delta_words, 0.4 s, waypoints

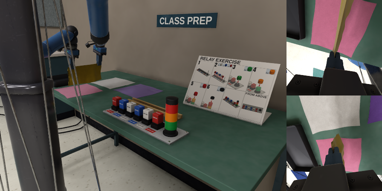R -312 260 1503, -15 98 15, 68 21 -71, 2. L -460 261 1360, -15 98 15, 68 21 -71, 2. Base. Camera 436, 0 31 95, 100 -1 0

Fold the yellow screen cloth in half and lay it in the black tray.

R away 1 tipaway 0 close 1 L left 1 tipaway 0 close 2 B559562499
